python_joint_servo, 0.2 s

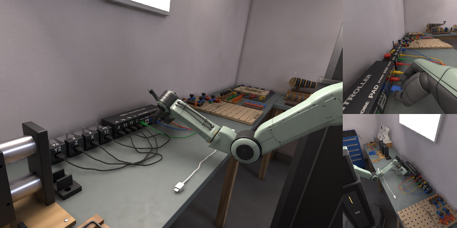R joints 80 37 76 -46 -86 110, 43 -744 37, -6 -64 -77, -100 9 0, 5, tips 22 39 148, 21 72 150, 9 54 75, -13 52 67. Torso joints 468. Base. Camera 831 -130 425, -78 -53 -33, -58 81 9
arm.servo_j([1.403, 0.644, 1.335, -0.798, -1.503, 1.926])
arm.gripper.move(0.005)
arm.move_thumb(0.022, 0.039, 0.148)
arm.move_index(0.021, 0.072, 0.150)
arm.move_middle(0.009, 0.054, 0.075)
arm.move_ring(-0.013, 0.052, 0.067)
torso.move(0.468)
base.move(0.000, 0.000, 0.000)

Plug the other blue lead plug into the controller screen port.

arm.servo_j([1.400, 0.650, 1.334, -0.799, -1.507, 1.925])
arm.gripper.move(0.000)
arm.move_thumb(0.023, 0.046, 0.146)
arm.move_index(0.022, 0.064, 0.147)
arm.move_middle(0.009, 0.053, 0.076)
